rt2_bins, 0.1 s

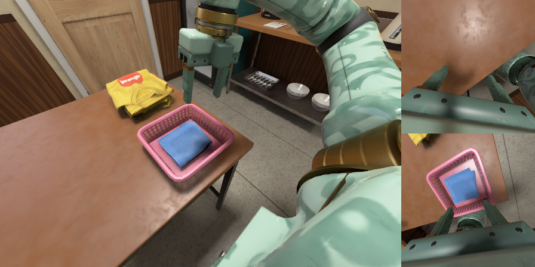R 446 -258 183, 3 16 -99, -21 -96 -16, 70. L 472 274 152, 0 -9 -100, -81 -58 5, 89. Base. Head -43 49. Camera 236 -53 380, 48 -45 -75, -68 -73 0

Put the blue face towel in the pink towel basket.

0 127 129 130 127 128 127 94 128 128 128 128 128 128 49 128 128 128 128 128
